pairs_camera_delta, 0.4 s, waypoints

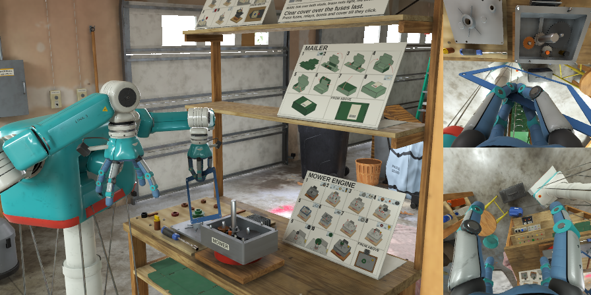R -214 98 1024, 2 98 22, 32 -21 92, 126, tips 0 -73 123, 72 0 123, 0 72 123, -72 0 123. L -74 107 1588, 1 98 22, 100 0 -5, 0, tips 0 6 125, 6 0 125, 0 -6 124, -7 0 124. Base. Camera 751, -2 -98 -21

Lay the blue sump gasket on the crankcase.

R: position x=+0 y=+0 z=+0 rotation rx=-0.2 ry=-0.1 rz=+0.4 index index_x=+0 index_y=+0 index_z=+0 ring ring_x=+0 ring_y=+0 ring_z=+0 | L: position x=+27 y=+9 z=-43 rotation rx=-0.2 ry=+1.2 rz=+0.4 grip=+1 thumb thumb_x=+0 thumb_y=-9 thumb_z=-5 index index_x=-12 index_y=+0 index_z=-7 middle middle_x=+0 middle_y=+12 middle_z=-7 ring ring_x=+12 ring_y=+0 ring_z=-6 | base forward=+0 left=+0 turn_left=+0.0
